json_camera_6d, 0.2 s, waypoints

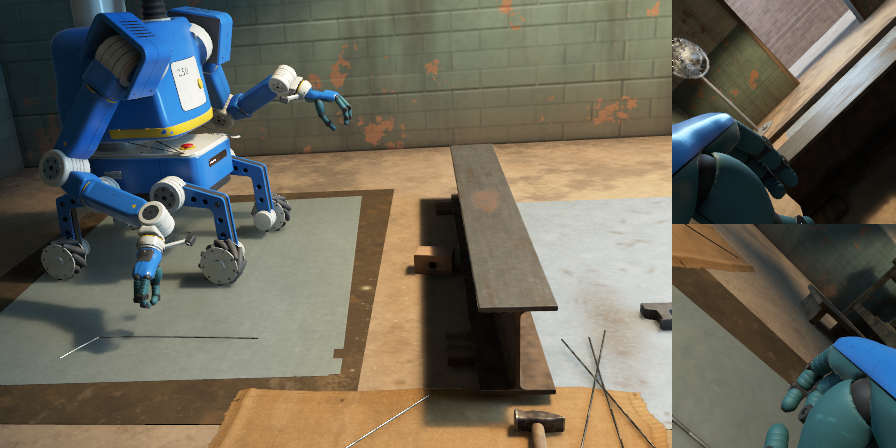R -428 194 1671, 4 99 10, -16 10 -98, 7, tips 18 31 106, 18 62 108, 6 44 74. L 10 -313 2258, 44 86 24, -88 37 28, 28, tips 15 -25 125, 21 -68 125, 4 -68 125. Base. Camera 784, -8 -94 -33
{"right": {"position": [-0.428, 0.194, 1.671], "rotation": [0.987, -0.026, -0.162, -0.158, 0.101, -0.982], "gripper": 0.007, "thumb": [0.018, 0.031, 0.106], "index": [0.018, 0.062, 0.108], "middle": [0.006, 0.044, 0.074]}, "left": {"position": [0.010, -0.313, 2.258], "rotation": [-0.156, 0.338, -0.928, -0.883, 0.373, 0.285], "gripper": 0.028, "thumb": [0.015, -0.025, 0.125], "index": [0.021, -0.068, 0.125], "middle": [0.004, -0.068, 0.125]}, "base": [0.000, 0.000, 0.000]}

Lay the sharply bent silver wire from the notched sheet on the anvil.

{"right": {"position": [-0.429, 0.198, 1.673], "rotation": [0.985, -0.019, -0.173, -0.170, 0.098, -0.981], "gripper": 0.006, "thumb": [0.018, 0.031, 0.106], "index": [0.018, 0.062, 0.108], "middle": [0.006, 0.044, 0.074]}, "left": {"position": [0.010, -0.313, 2.258], "rotation": [-0.156, 0.338, -0.928, -0.883, 0.373, 0.284], "gripper": 0.028, "thumb": [0.015, -0.025, 0.124], "index": [0.021, -0.068, 0.125], "middle": [0.004, -0.068, 0.125]}, "base": [0.000, 0.000, 0.000]}
